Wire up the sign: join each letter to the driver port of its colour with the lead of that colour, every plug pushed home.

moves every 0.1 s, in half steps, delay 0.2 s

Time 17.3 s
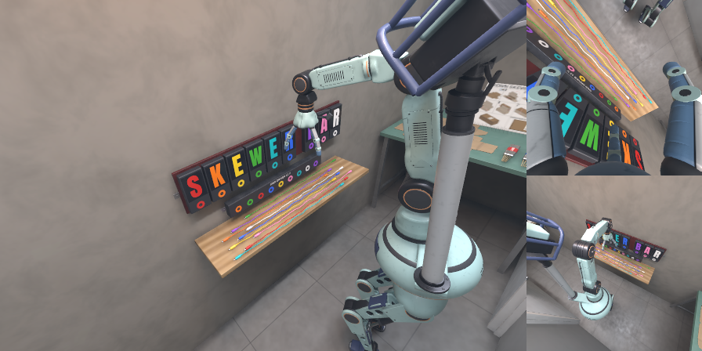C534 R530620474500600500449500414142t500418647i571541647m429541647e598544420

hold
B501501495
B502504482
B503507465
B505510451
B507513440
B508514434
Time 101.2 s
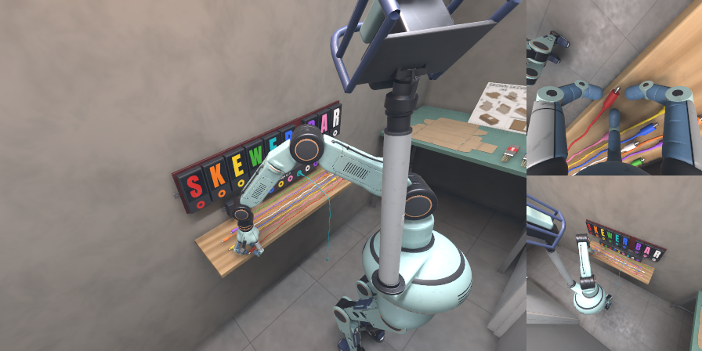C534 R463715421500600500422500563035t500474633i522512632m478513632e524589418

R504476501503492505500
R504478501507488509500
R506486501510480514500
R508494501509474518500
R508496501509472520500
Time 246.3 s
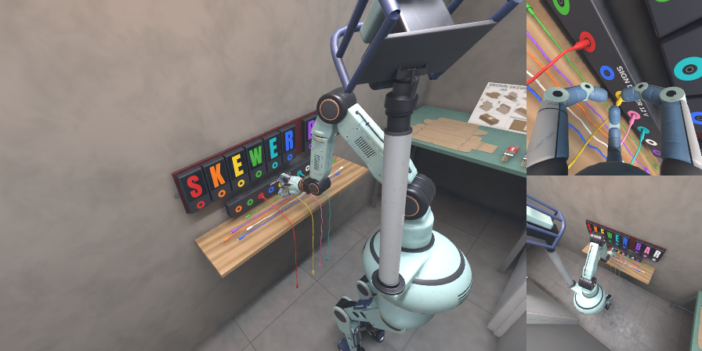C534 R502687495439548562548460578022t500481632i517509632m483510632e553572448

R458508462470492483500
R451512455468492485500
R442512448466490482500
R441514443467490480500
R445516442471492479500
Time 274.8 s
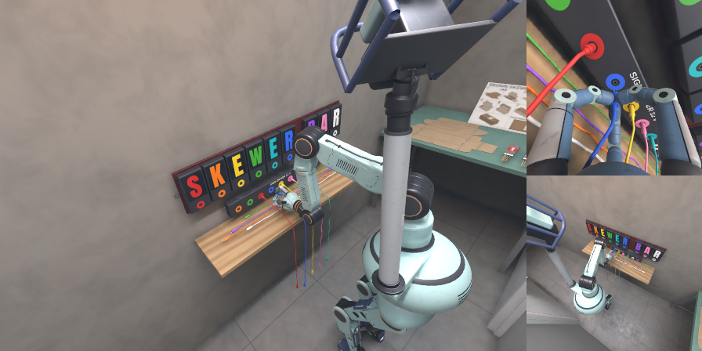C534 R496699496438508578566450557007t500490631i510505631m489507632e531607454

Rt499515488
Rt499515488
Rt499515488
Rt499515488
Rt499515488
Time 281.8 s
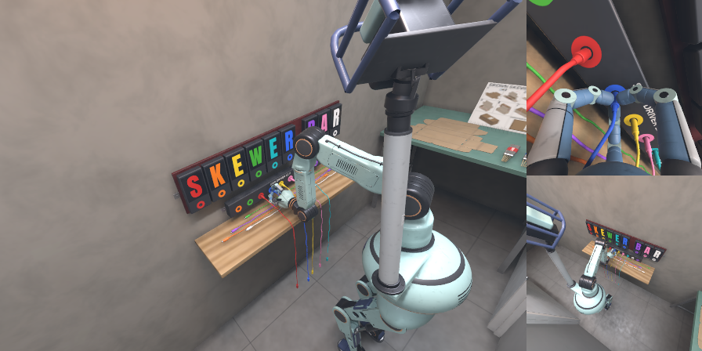C534 R490699503437505578566450556007t500491631i510506631m489506632e532608456

hold
hold
hold
hold
hold
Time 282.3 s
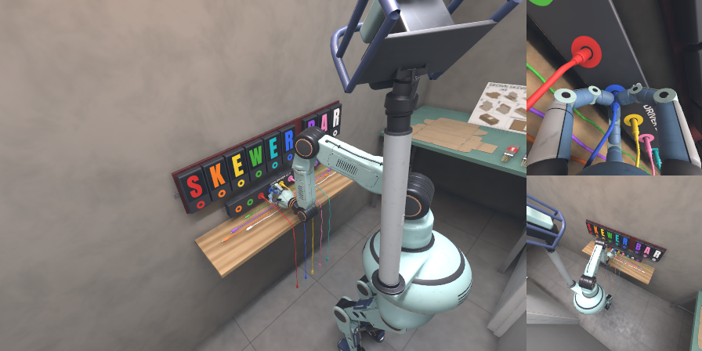C534 R490699503437505578566450556007t500491631i510506631m489506632e532608456

hold
hold
hold
hold
hold
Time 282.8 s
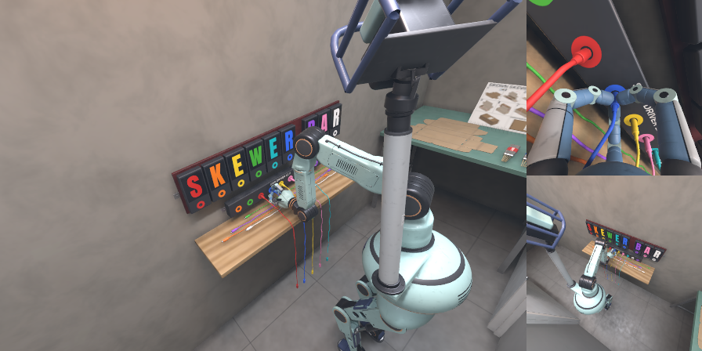C534 R490699503437505578566450556007t500491631i510506631m489506632e532608456

hold
hold
hold
hold
hold
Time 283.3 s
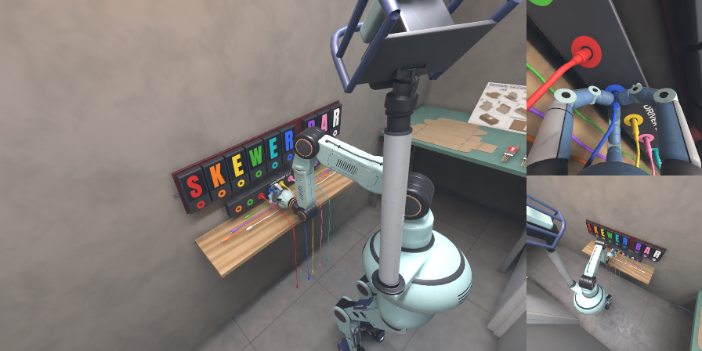C534 R490699503437505578566450556007t500491631i510506631m489506632e532608456

hold
hold
hold
hold
hold
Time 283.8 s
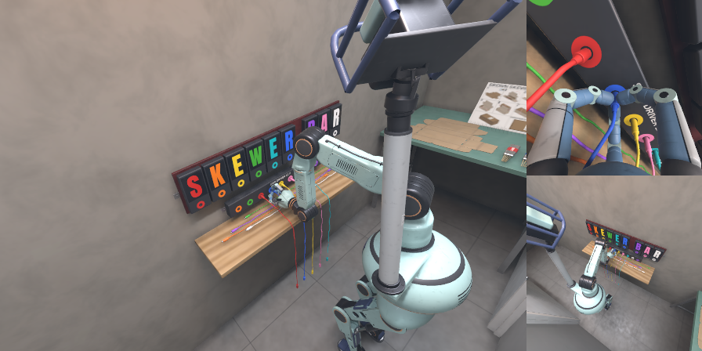C534 R490699503437505578566450556007t500491631i510506631m489506632e532608456

hold
hold
hold
hold
hold
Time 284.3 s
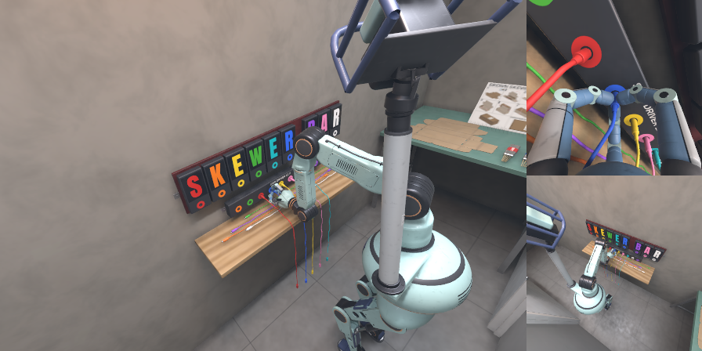C534 R490699503437505578566450556007t500491631i510506631m489506632e532608456

hold
hold
hold
hold
hold
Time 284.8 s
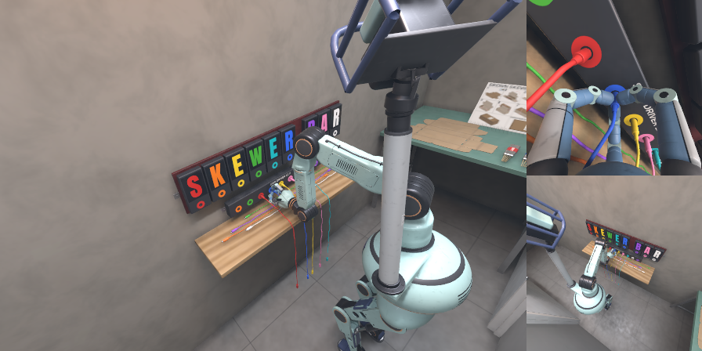C534 R490699503437505578566450556007t500491631i510506631m489506632e532608456

hold
hold
hold
hold
hold
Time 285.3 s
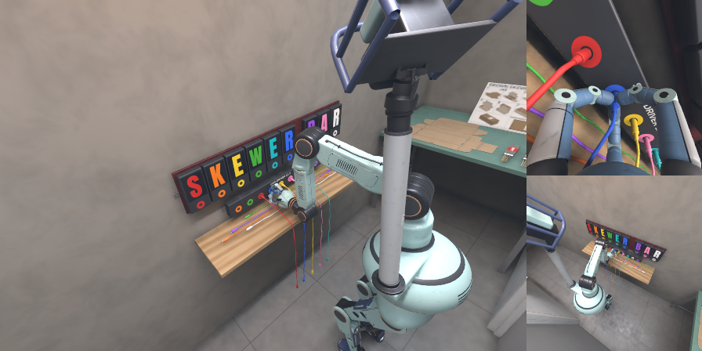C534 R490699503437505578566450556007t500491631i510506631m489506632e532608456

hold
hold
hold
hold
hold
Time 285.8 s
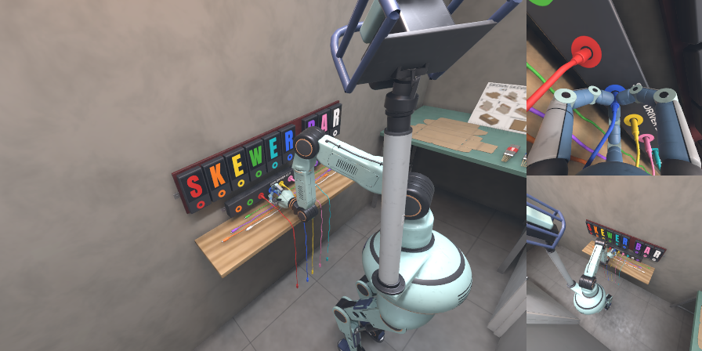C534 R490699503437505578566450556007t500491631i510506631m489506632e532608456

hold
hold
hold
hold
hold
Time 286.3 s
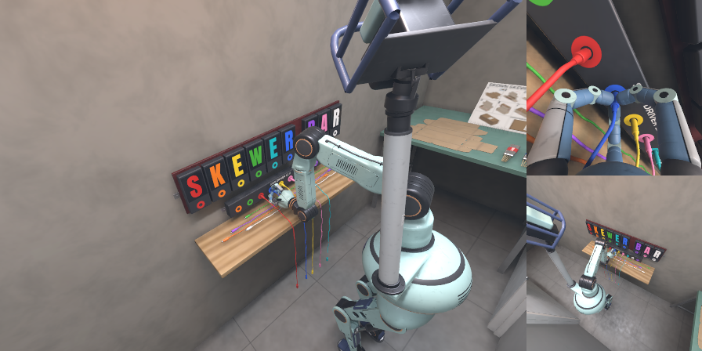C534 R490699503437505578566450556007t500491631i510506631m489506632e532608456

hold
hold
hold
hold
hold
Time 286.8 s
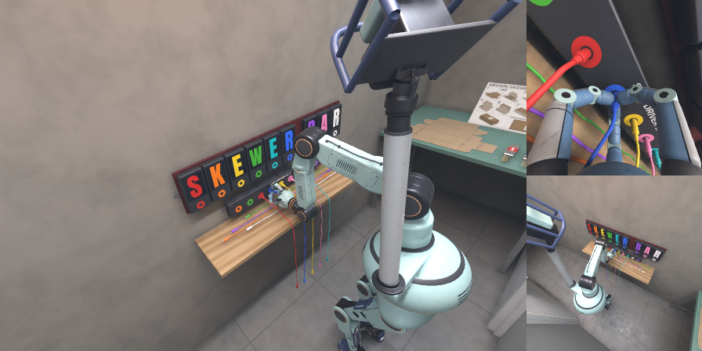C534 R490699503437505578566450556007t500491631i510506631m489506632e532608456

hold
hold
hold
hold
hold
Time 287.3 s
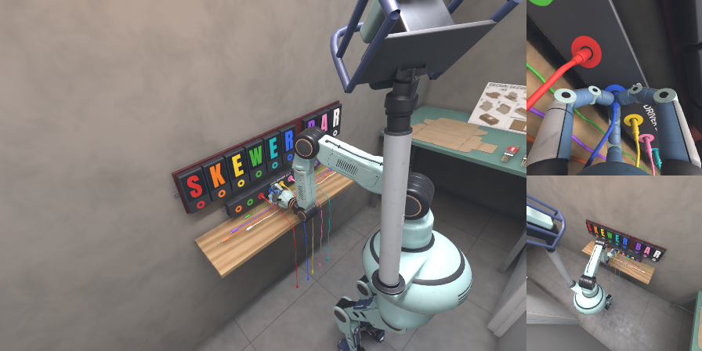C534 R490699503437505578566450556007t500491631i510506631m489506632e532608456

hold
hold
hold
hold
hold
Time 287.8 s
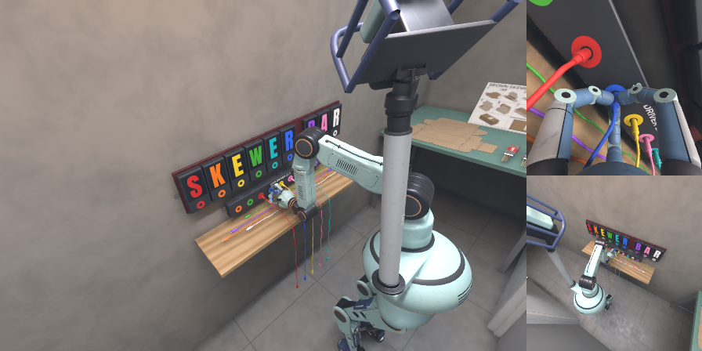C534 R490699503437505578566450556007t500491631i510506631m489506632e532608456

hold
hold
hold
hold
hold
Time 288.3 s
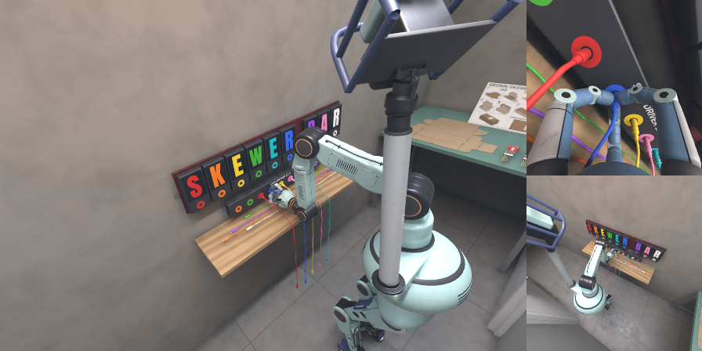C534 R490699503437505578566450556007t500491631i510506631m489506632e532608456

hold
hold
hold
hold
hold
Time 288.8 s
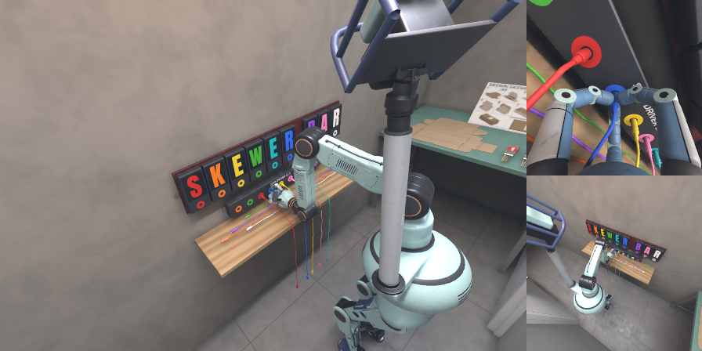C534 R490699503437505578566450556007t500491631i510506631m489506632e532608456

hold
hold
hold
hold
hold
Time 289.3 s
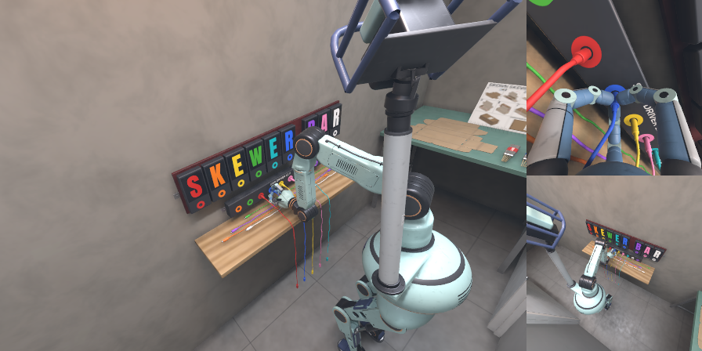C534 R490699503437505578566450556007t500491631i510506631m489506632e532608456

hold
hold
hold
hold
hold
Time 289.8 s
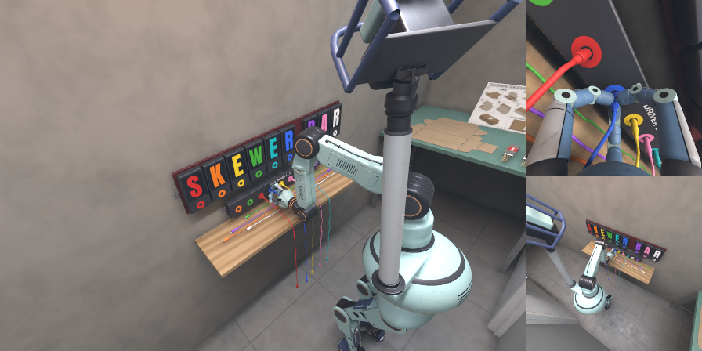C534 R490699503437505578566450556007t500491631i510506631m489506632e532608456

hold
hold
hold
hold
hold
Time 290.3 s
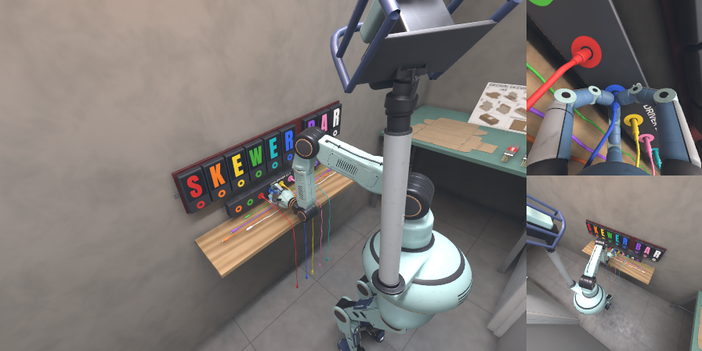C534 R490699503437505578566450556007t500491631i510506631m489506632e532608456

hold
hold
hold
hold
hold
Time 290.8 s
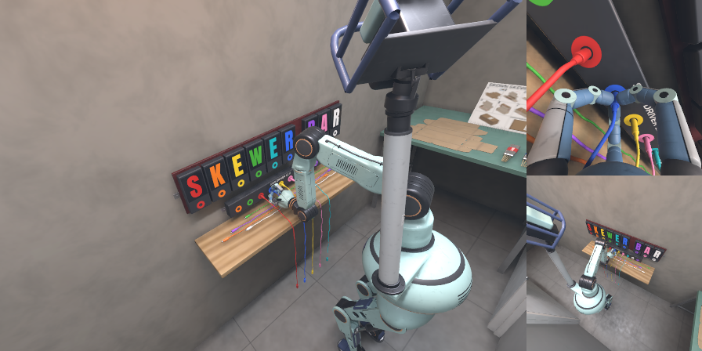C534 R490699503437505578566450556007t500491631i510506631m489506632e532608456

hold
hold
hold
hold
hold
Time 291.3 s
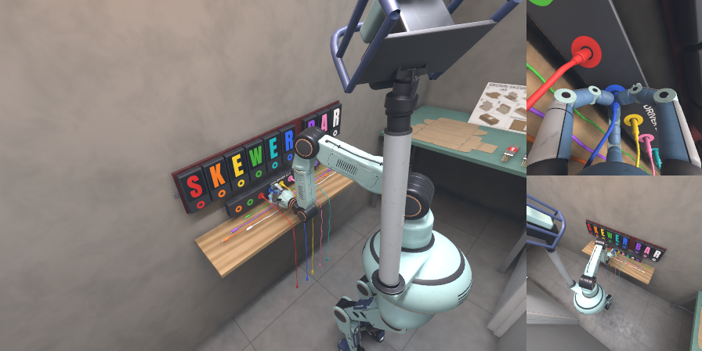C534 R490699503437505578566450556007t500491631i510506631m489506632e532608456

hold
hold
hold
hold
hold
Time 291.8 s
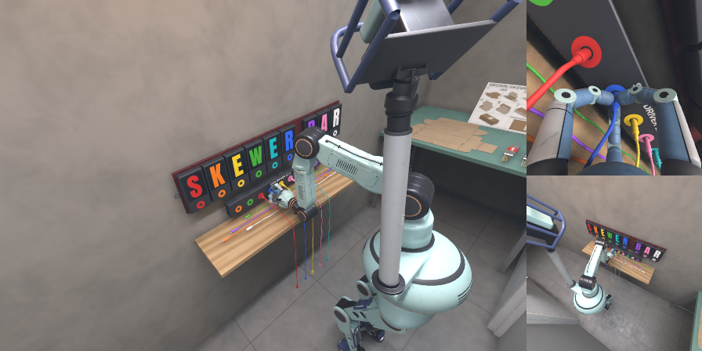C534 R490699503437505578566450556007t500491631i510506631m489506632e532608456

hold
hold
hold
hold
hold
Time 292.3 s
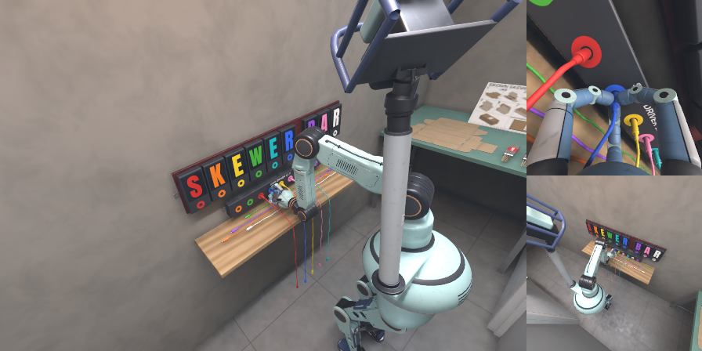C534 R490699503437505578566450556007t500491631i510506631m489506632e532608456

hold
hold
hold
hold
hold
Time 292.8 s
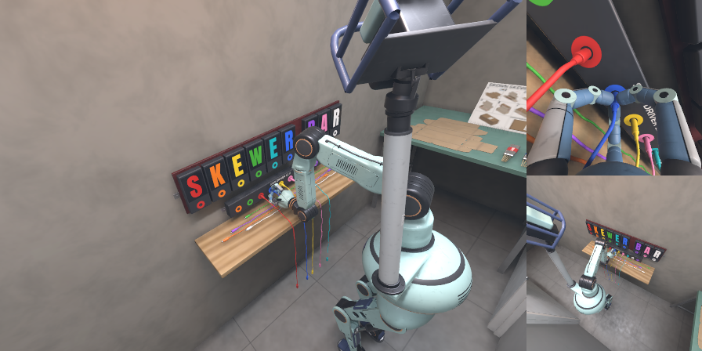C534 R490699503437505578566450556007t500491631i510506631m489506632e532608456

hold
hold
hold
hold
hold
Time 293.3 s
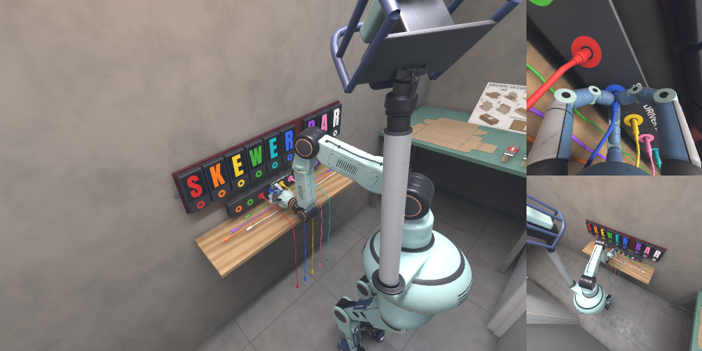C534 R490699503437505578566450556007t500491631i510506631m489506632e532608456

hold
hold
hold
hold
hold
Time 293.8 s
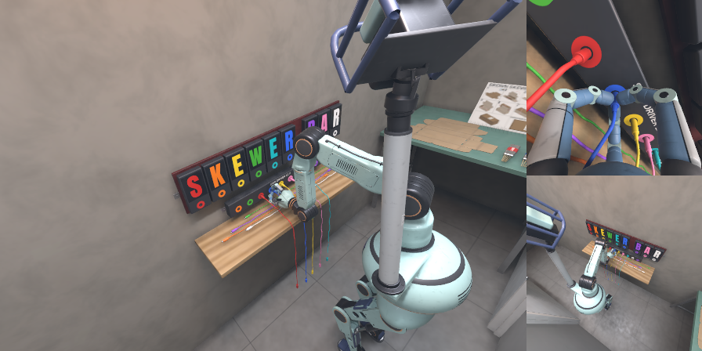C534 R490699503437505578566450556007t500491631i510506631m489506632e532608456

hold
hold
hold
hold
hold
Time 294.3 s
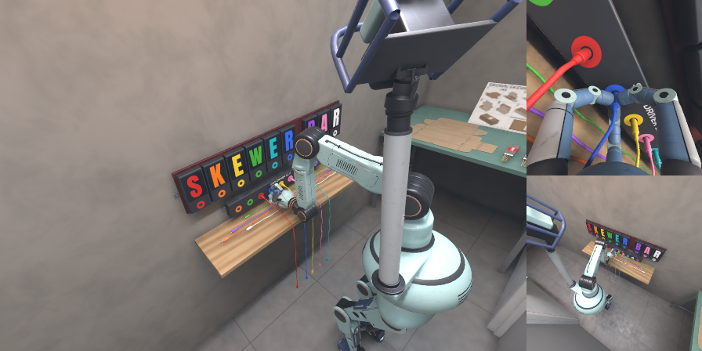C534 R490699503437505578566450556007t500491631i510506631m489506632e532608456

hold
hold
hold
hold
hold
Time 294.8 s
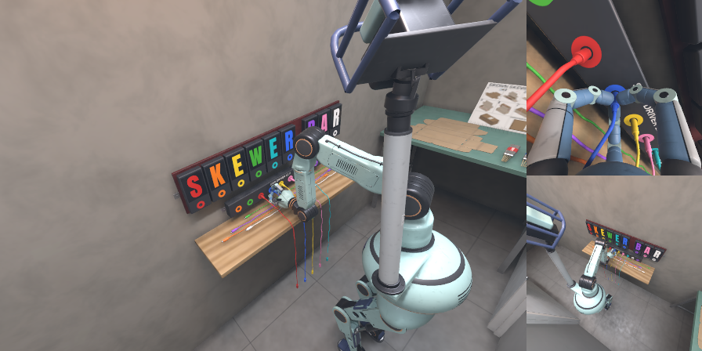C534 R490699503437505578566450556007t500491631i510506631m489506632e532608456

hold
hold
hold
hold
hold
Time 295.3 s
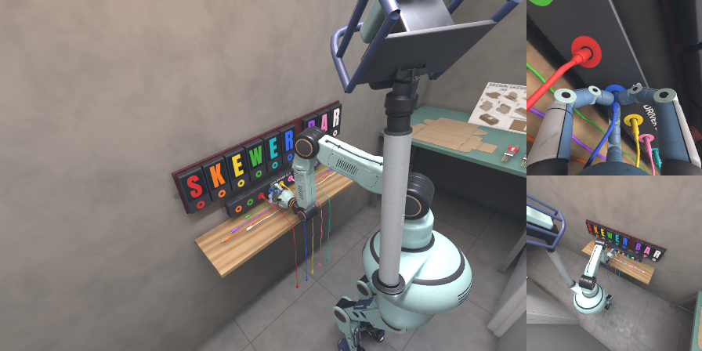C534 R490699503437505578566450556007t500491631i510506631m489506632e532608456

hold
hold
hold
hold
hold
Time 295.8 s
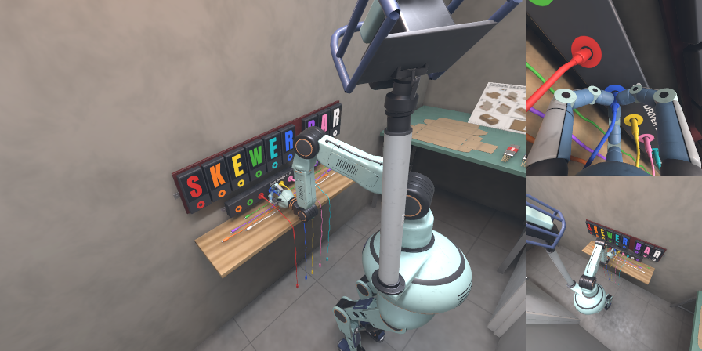C534 R490699503437505578566450556007t500491631i510506631m489506632e532608456

hold
hold
hold
hold
hold
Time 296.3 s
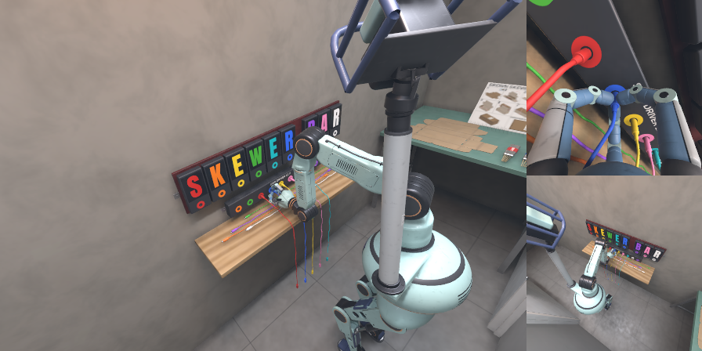C534 R490699503437505578566450556007t500491631i510506631m489506632e532608456

hold
hold
hold
hold
hold
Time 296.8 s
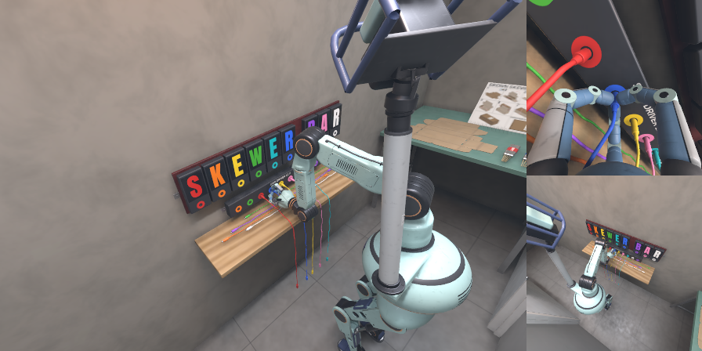C534 R490699503437505578566450556007t500491631i510506631m489506632e532608456

hold
hold
hold
hold
hold
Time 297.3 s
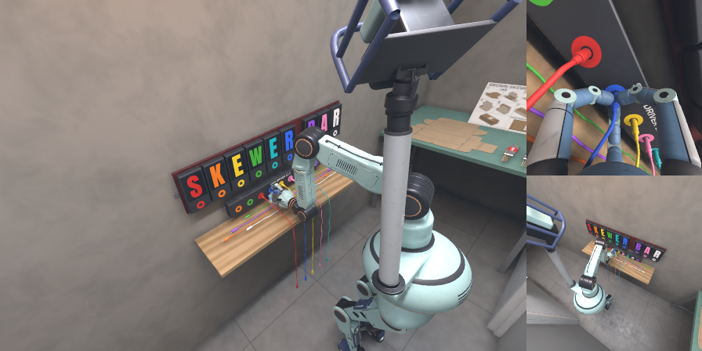C534 R490699503437505578566450556007t500491631i510506631m489506632e532608456

hold
hold
hold
hold
hold
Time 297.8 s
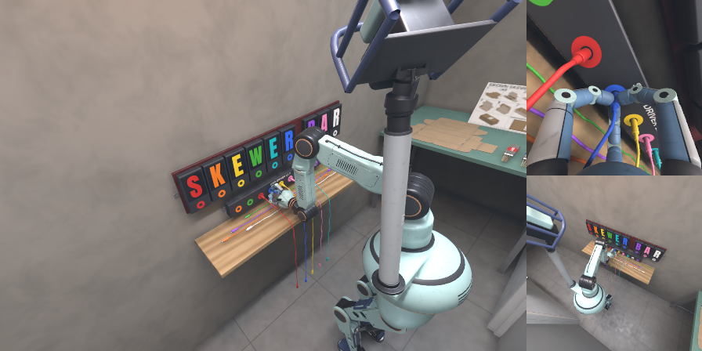C534 R490699503437505578566450556007t500491631i510506631m489506632e532608456

hold
hold
hold
hold
hold
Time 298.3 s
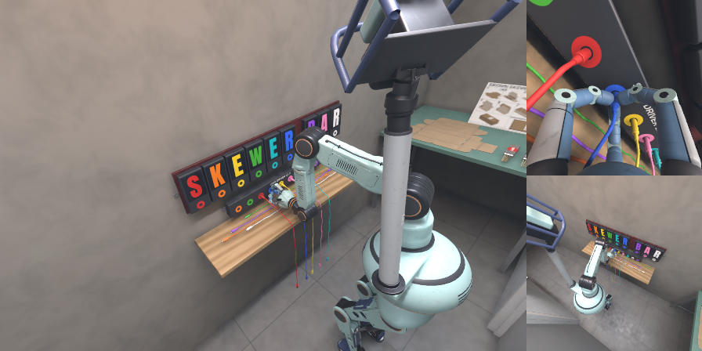C534 R490699503437505578566450556007t500491631i510506631m489506632e532608456

hold
hold
hold
Rt500515487i480487480
hold
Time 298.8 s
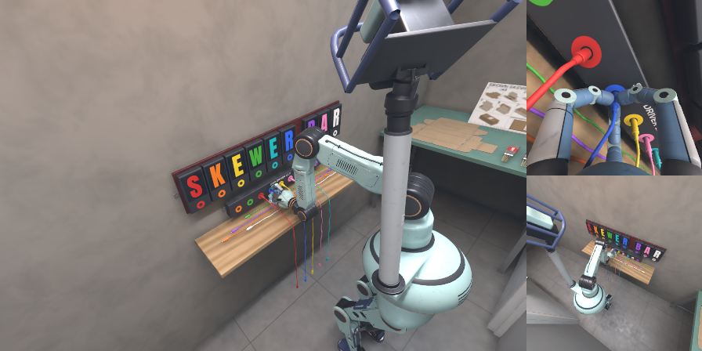C534 R490699503437505578566450556007t500491631i510506631m489506632e532608456

hold
hold
Rt500511491i485491487m516490486
Rt500503498i495497497m505497497
Rt500499500i501500500m499500500
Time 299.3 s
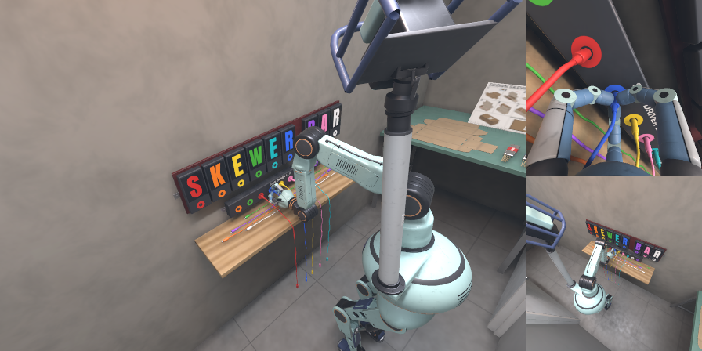C534 R490699503437505578566450556007t500490631i510506631m489506632e532608456

Rt500496500i503502500m497502500
Rt500493500i505503500m496502500
Rt500492501i507504501m495503500
Ri504502501m497502500
Rt500498501i502501501
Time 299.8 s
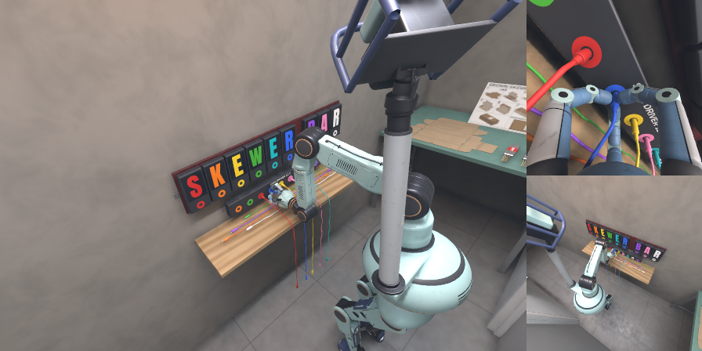C534 R490699503437505578566450556013t500486631i513507631m486508632e532608456

R502502498i500500501
R508502491
R515498480
R528488466
R538476458
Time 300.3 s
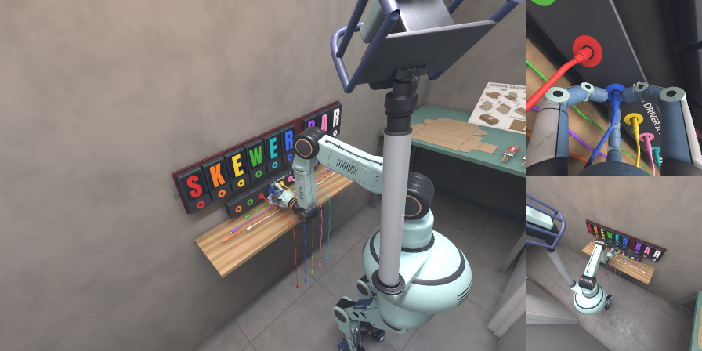C534 R491699502437505578566450556022t500481632i517510632m483510632e532608455

R538456464498502502500
R542444477496504501500
R554454505489510502500
R566472531481516503500
R576486553477522506500
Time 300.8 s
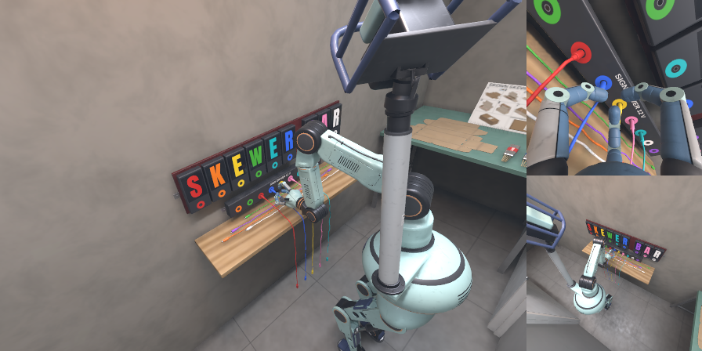C534 R500690493438507578567451556022t500481632i517510632m483510632e533599452

R581498562474526508500
R581504564474526510500
R581504564474526512500
R579506562474526510500
R575508559474526510500
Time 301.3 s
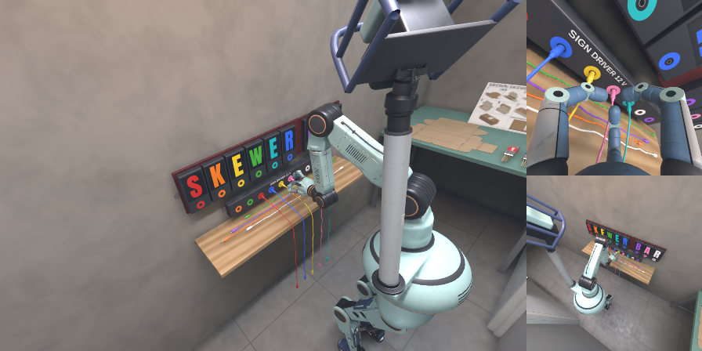C534 R519687505452519585578465552022t500481632i517510632m483510632e547587458

R572510557472526510500
R570512554470524507500
R572514555470522507500
R576514557470524507500
R576514557472524508500
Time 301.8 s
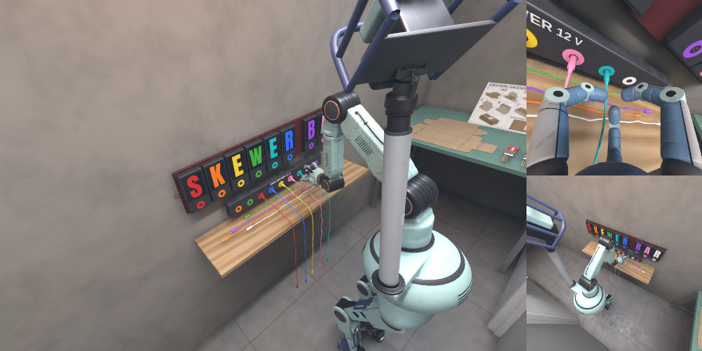C534 R542690523471540587592487536022t500481632i517510632m483510632e562578463

R576514557472526510500
R577514560472526510500
R579516562472526510500
R579516562472526508500
R577514560472526508500
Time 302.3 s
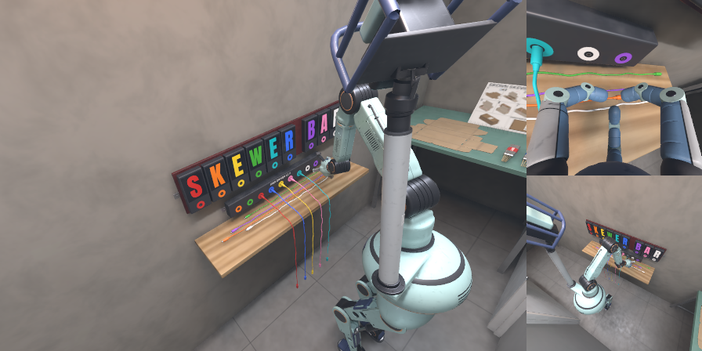C534 R564695539486560579599503515022t500481632i517510632m483510632e577573466

R563512549472524510500
R547508536474524510500
R534504526472524510500
R523502518472522510500
R520502515472524510500
